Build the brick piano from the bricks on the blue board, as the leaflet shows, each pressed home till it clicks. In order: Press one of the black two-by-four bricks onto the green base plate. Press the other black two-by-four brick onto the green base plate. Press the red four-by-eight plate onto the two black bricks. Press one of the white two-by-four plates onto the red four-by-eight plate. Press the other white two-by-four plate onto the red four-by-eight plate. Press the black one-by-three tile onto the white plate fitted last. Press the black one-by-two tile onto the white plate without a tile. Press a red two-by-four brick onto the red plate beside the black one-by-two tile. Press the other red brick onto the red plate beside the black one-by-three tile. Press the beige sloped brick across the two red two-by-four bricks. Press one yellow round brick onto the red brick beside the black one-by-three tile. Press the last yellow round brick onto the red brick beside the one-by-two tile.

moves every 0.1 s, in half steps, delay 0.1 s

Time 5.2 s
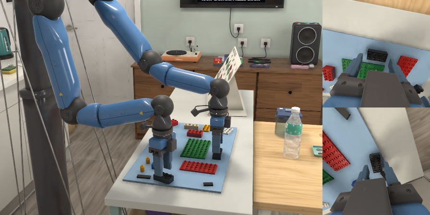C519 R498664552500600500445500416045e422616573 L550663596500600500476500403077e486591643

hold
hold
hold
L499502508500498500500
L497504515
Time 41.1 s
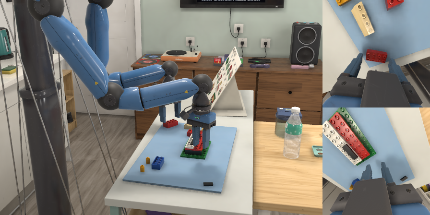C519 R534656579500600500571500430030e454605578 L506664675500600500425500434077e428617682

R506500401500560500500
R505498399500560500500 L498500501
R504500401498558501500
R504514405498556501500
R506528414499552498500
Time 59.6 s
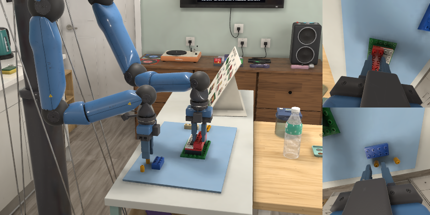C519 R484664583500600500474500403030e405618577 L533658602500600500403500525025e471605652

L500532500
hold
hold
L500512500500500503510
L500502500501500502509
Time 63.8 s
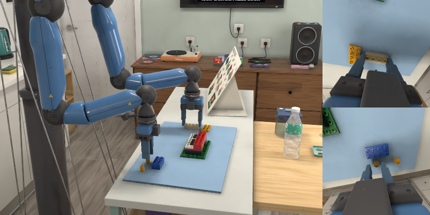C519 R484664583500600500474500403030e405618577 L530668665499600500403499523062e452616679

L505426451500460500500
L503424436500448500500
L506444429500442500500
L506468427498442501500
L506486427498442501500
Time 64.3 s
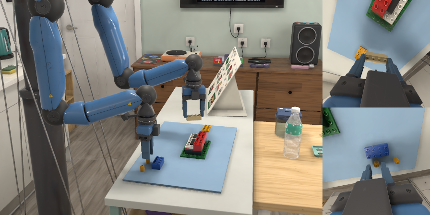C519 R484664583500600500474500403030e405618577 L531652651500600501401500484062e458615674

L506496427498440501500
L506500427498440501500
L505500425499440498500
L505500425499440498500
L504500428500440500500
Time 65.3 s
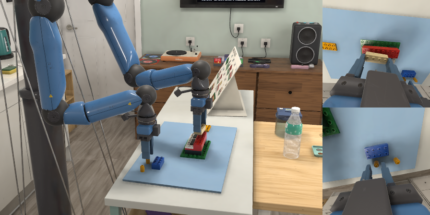C519 R484664583500600500474500403030e405618577 L535651611500600500471500404062e471607656

L501518494
L500510500
hold
hold
hold
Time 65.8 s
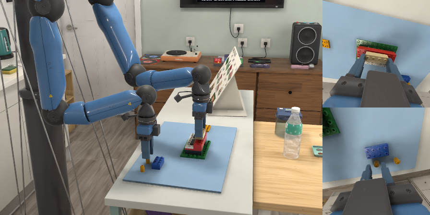C519 R484664583500600500474500403030e405618577 L535654610500600500475500403062e470607656

L500500500
L500504500
L500504500
L500504500
L500506500
L500510500
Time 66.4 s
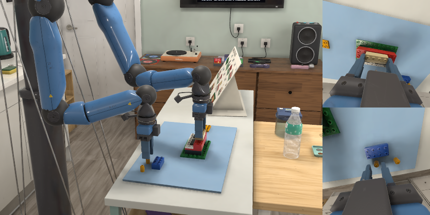C519 R484664583500600500474500403030e405618577 L535655610500600500475500403062e470607656

L500518500
L500530500
L500532500
L498524501
L498512501500500503500
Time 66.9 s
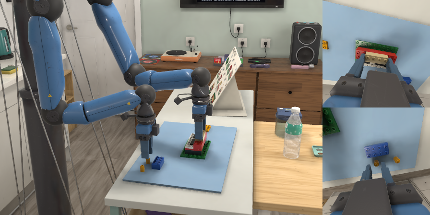C519 R483664583500600500474500403030e405618577 L535656610501600500475500403063e470607656

L498502501
L498500501
hold
hold
R500516500
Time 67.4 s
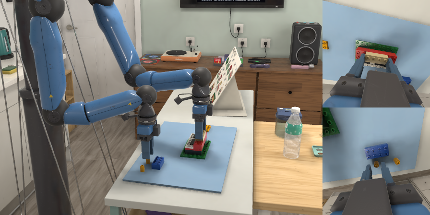C519 R484665583500600500474500403030e405618577 L535656610500600500475500403062e470607656

R500530500 L500500500498500501510
R500526500 L500500500498500501509
R500516500500500500477 L500498500
hold
hold
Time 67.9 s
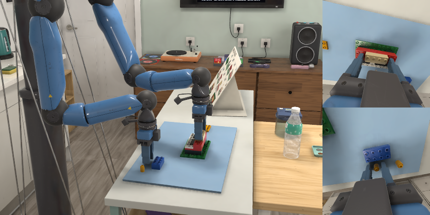C519 R484670583499600500474500403030e405618577 L535656610500600500475500403072e470607656

hold
hold
hold
R500496500 L500498500
R504482502500494500500 L500484500
R512464503500488500500 L498470504
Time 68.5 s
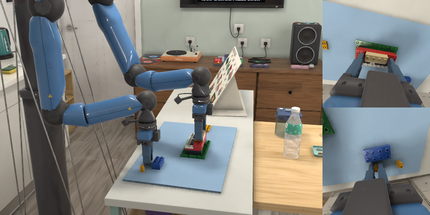C519 R484670583500600500474500403015e405618577 L535656610500600499475499403071e470607656

R529438508500474500500 L490466520
R545420513500458500500 L481472540
R559432517500446500500 L467484569
R565458518500442500500 L458496592
R568480518500440500500 L453508605
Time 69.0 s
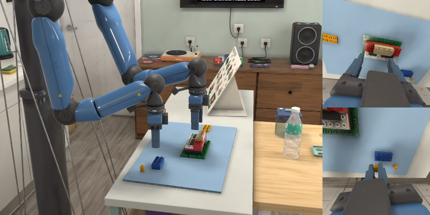C519 R494654585500600500505500400015e417617578 L531648619500600499475499403071e466610662

R568494518500438500500 L451514607
R566500517499438498500 L453516603
R565500515500440497500 L456518593
R566498517502440499500 L467524569
R566498517500438500500 L481530543
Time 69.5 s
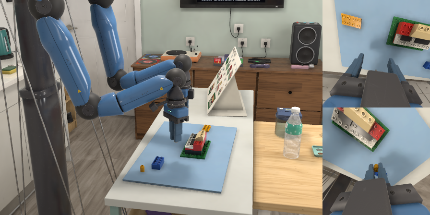C519 R512652590500600500559500419015e435613581 L518651646500600499475499403071e447617676

R566500517500438500500 L490522520
R566500517500440497500
R557500514500450497500
R541504511500460500500
R523514507500476500500
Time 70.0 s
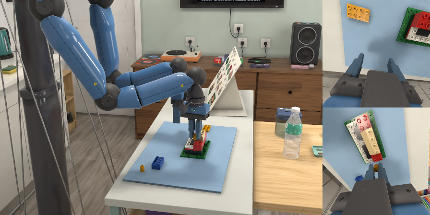C519 R531652595500600500594500466015e454605584 L515656652500600499475499403071e442617679

R511520504500490497500
R503514500
hold
R500500500500500500500
R500500500
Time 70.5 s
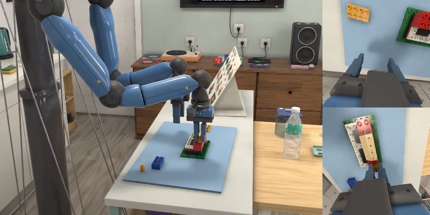C519 R533655596501600500597499474015e454604584 L515656652500600499475499403071e442617679

hold
R498502501
R497504502
R497504502
R498504501
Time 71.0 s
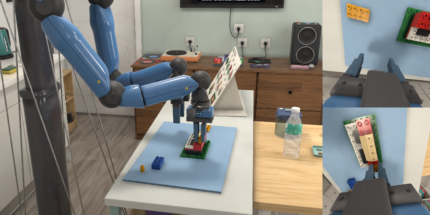C519 R533656596501600500597500474015e454604584 L515656652500600499475499403071e443617679

R500506500
R500508500
R499512498
R499516498
hold
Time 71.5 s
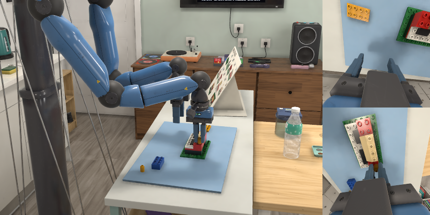C519 R533656596501600500597499474015e454604584 L515656652500600499475499403071e443617679

R499516498500500503500
hold
hold
R499506498
R499498498
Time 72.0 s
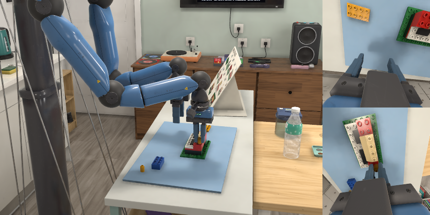C519 R533656596501600500597499474015e454604584 L515656652500600499475499403071e442617679

R500496500
hold
R500498500
R497502500
R500506500
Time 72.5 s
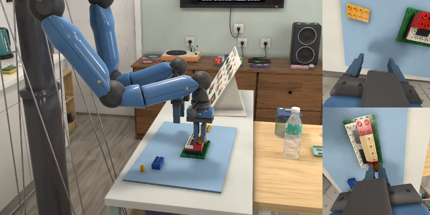C519 R533656596500600500597500474015e454604584 L515656652500600499475499403071e443617679

R500508500
R500512500
R500516500
hold
hold
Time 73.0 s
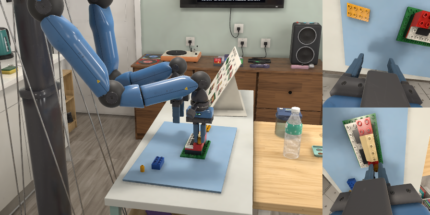C519 R533656596501600500597499474015e454604584 L515655652500600499475499403071e442617679

hold
R500506500
R500498500
R500496500 L503500500
hold
R500500500
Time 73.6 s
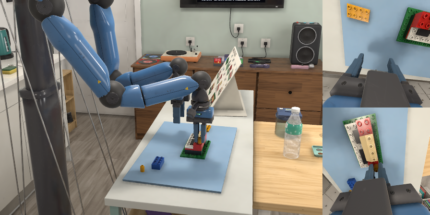C519 R533656596500600500597500474015e454604584 L515656652500600499475499403071e443618679

R500502500
R500504500
R500508500
R500510500
R500512500
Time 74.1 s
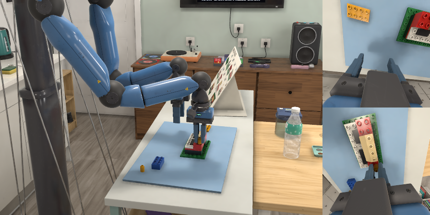C519 R533657596500600500597500474015e454604584 L515656652500600499475499403071e443617679

hold
hold
hold
R500504500500500500510
R500500500500500500509
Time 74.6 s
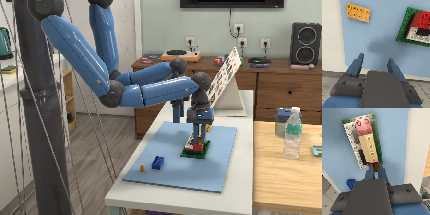C519 R533657596500600500597500474015e454604584 L515656652500600499475499403071e443617679

hold
R500496500
R500482500
R497466500
R484460492
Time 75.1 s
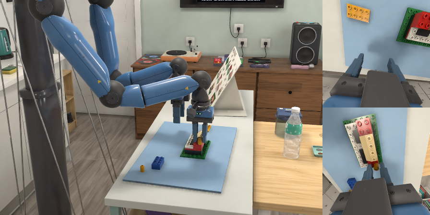C519 R533655596500600500597500474024e454604584 L515656652500600499475499403071e443617679

R466464483
R440478468
R413494454500500500506
R396504445
R390506441
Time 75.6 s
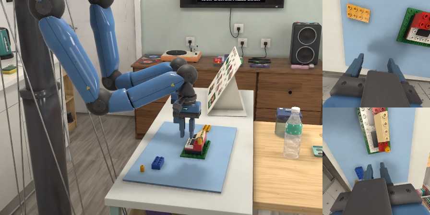C519 R515649586501600500597499474024e438612580 L515656652500600499475499403071e443617679

R389512440
R390524441
R393546444
R402564450
R426560461
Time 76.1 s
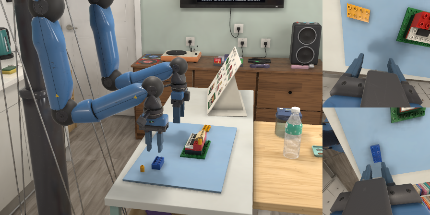C519 R486658571501600500597500474030e408618577 L515656652500600499475499403071e443617679

R455544475
R479524489
hold
hold
hold
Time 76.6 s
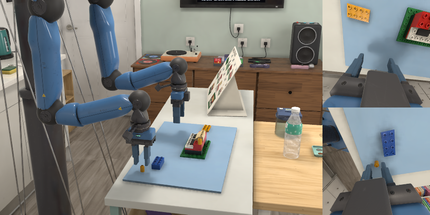C519 R480664567500600500597500474030e401618578 L515656652500600499475499403071e443617679

R500516500
R500532500
R500528500
R502516499500500500477
hold
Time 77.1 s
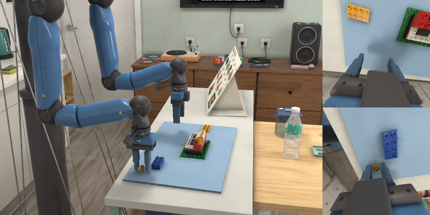C519 R480669567500600500597500474030e401618578 L515656652500600499475499403071e443617679

hold
hold
hold
hold
R500498500
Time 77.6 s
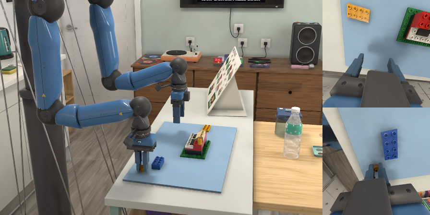C519 R480670567500600500597500474015e401618578 L515656652500600499475499403071e443617679

R502484503
R507464509
R527432525
R547412544
R571430564
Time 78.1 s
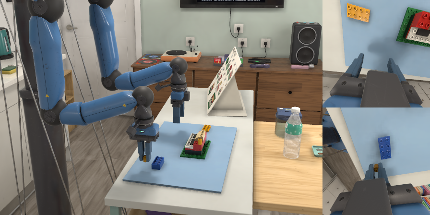C519 R485656573501600499597499474015e408618577 L515656652500600499475499403071e443617679

R584460579
R590476582
R591478584
R590478582
R590480582
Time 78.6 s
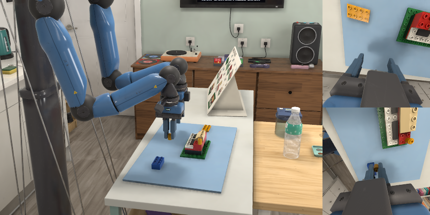C519 R507649593500600499597500474015e429615580 L515656652500600499475499403071e443617679

R590488582
R591496584
R590500582
R583502577
R565516561
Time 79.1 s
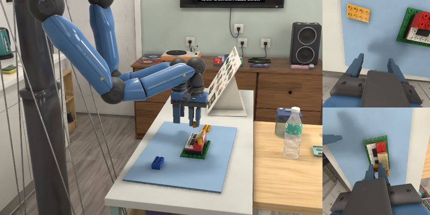C519 R534647617499600499597501474015e459600594 L515656652500600499475499403071e443617679

R546530543
R524538521
R508536507
R500524497
hold
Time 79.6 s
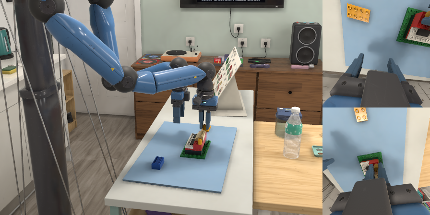C519 R540655623500600500597500474015e465594597 L515656652500600499475499403071e443617679

R500500500
hold
hold
R500502500
R499504498
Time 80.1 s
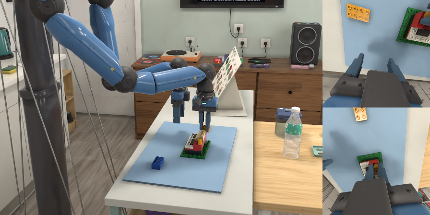C519 R540655623500600500597500474015e465595597 L515656652500600499475499403071e443617679

R499504498
R500504500
R500506500
R498508501
R498512501
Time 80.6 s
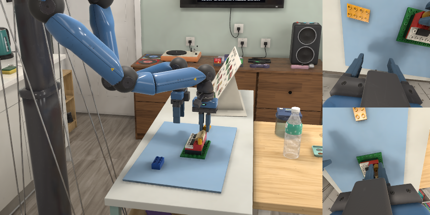C519 R540657623500600500597500474015e465594597 L515656652500600499475499403071e443617679

R500512500
R500510500
hold
hold
hold
R498504501501500502510
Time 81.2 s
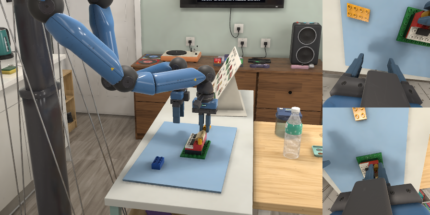C519 R540657623500600500597500474015e465594597 L515656652500600499475499403071e443617679

R498500501501500502509
hold
R499494498 L498498501
R498462494 L482496506
R497426487 L458494515
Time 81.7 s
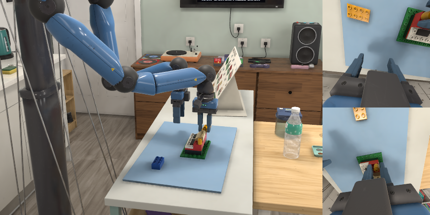C519 R540656623499600500597501474024e465594597 L515656652500600499475499403071e442617679

R494400477 L429490525
R493390468500500500526 L409486533
R493410472 L420488527
R495444481 L446492519
R500474490 L476498508
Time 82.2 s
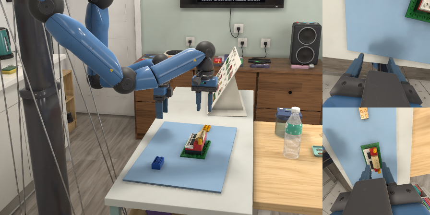C519 R539631617500600501597500474040e465595595 L496653659501600499475499403071e425617685

R502494496 L495500504501500502500
hold
L502500499
hold
hold
